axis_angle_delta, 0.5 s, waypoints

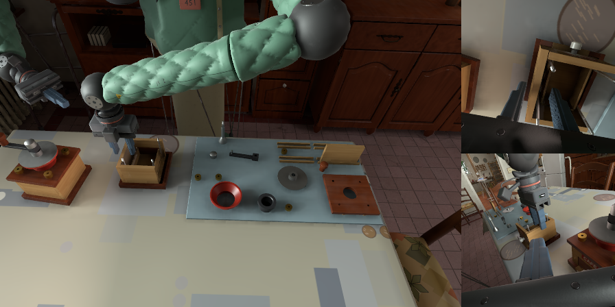R 324 -470 183, 70 68 -22, 70 -72 0, 0. L 473 -320 99, 0 0 -100, 29 96 0, 36. Base. Camera 1078 -175 716, -63 19 -75, 26 97 3

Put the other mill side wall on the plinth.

right position: 0.0 0.0 0.0; gripper: 0.0
left position: 1.0 5.1 4.8; rotation: -0.01 0.00 -1.00 6.7
base: 0.0 0.0 0.0
